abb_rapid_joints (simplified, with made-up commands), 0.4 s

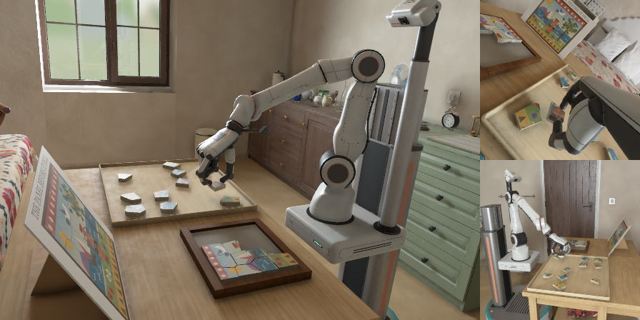R joints 36 -14 134 31 48 -90, 458 -144 56, 2 0 -100, 98 22 2, 19, tips 24 39 155, 24 93 157, 9 64 90, -15 61 80, -31 60 73. Torso joints 324. Base. Camera 931 988 529, -42 -86 -30, -90 43 7
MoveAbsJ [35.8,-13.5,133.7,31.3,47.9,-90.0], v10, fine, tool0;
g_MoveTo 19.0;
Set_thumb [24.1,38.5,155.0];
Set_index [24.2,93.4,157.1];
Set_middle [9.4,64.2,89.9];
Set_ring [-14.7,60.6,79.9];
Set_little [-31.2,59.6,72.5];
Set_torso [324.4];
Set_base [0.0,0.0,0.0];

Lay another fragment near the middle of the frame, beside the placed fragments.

MoveAbsJ [14.8,-16.5,136.2,21.2,30.7,-51.6], v300, fine, tool0;
g_MoveTo 3.8;
Set_thumb [25.2,50.0,150.8];
Set_index [26.4,81.5,152.1];
Set_middle [9.4,64.2,89.7];
Set_ring [-15.1,61.0,79.6];
Set_little [-30.3,59.4,72.8];
Set_base [-0.1,-0.2,0.0];
